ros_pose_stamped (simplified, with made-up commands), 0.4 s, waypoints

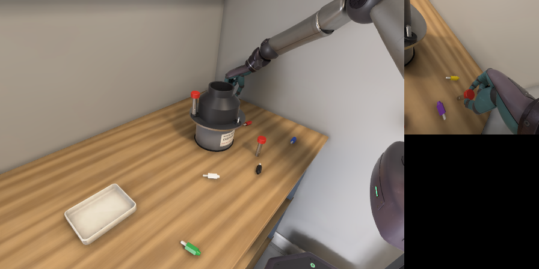R 674 -277 74, 0 0 -100, 96 29 0, 11, tips 15 28 124, 15 64 125, 6 44 71, -10 41 64, -22 39 57. Base. Camera 307 546 483, 42 -70 -58, -82 -56 8
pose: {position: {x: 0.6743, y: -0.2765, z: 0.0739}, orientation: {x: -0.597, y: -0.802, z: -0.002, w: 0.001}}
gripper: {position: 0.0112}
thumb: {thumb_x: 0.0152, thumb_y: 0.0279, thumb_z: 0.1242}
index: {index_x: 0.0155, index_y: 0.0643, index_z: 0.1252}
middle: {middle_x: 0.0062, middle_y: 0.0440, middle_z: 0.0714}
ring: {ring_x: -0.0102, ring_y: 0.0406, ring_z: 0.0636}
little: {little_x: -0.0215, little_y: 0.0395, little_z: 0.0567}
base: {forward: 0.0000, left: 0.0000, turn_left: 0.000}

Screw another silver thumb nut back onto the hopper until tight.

pose: {position: {x: 0.6715, y: -0.2657, z: 0.1122}, orientation: {x: -0.553, y: -0.833, z: 0.000, w: -0.002}}
gripper: {position: 0.0000}
thumb: {thumb_x: 0.0161, thumb_y: 0.0447, thumb_z: 0.1193}
index: {index_x: 0.0174, index_y: 0.0473, index_z: 0.1202}
middle: {middle_x: 0.0062, middle_y: 0.0441, middle_z: 0.0668}
ring: {ring_x: -0.0101, ring_y: 0.0406, ring_z: 0.0602}
little: {little_x: -0.0210, little_y: 0.0399, little_z: 0.0535}
